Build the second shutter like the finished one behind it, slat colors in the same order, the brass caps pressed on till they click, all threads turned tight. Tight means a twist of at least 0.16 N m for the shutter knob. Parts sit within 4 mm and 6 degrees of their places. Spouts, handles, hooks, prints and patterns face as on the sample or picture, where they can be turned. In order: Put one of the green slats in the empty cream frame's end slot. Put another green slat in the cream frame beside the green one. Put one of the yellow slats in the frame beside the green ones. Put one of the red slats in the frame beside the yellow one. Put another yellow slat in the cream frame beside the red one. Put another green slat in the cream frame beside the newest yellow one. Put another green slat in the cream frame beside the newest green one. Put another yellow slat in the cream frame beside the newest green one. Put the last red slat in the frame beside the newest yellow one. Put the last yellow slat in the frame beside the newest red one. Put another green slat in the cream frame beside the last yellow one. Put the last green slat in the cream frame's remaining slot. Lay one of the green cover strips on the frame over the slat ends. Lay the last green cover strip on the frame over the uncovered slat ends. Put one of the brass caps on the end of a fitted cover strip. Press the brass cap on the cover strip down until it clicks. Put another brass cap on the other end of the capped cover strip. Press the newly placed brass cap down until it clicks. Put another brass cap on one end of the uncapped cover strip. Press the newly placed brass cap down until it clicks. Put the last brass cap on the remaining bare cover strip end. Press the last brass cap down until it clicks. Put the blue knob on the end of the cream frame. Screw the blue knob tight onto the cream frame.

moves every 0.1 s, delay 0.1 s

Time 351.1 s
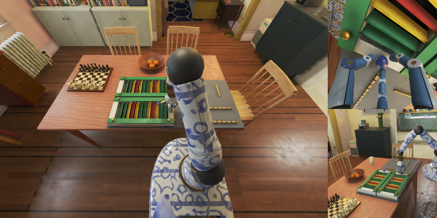C557 R510679364500600501491499600038t500473647i524514647m477514646e510553312 E500557

R501500500499447500500
R500500500499447500500
R500499500500447500500
R500499500500448500500
R500500500500448500500
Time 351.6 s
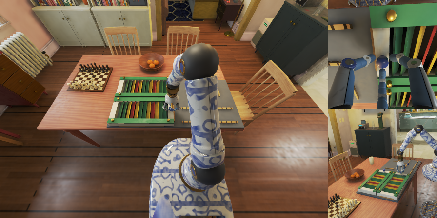C557 R510679364500600501411500545038t500473647i524514647m477514646e520552314 E500557

R500500500500447500500
R500500500500447500500e513501503
R500500499500448500500
R500500499500448500500
R501500500500447500500
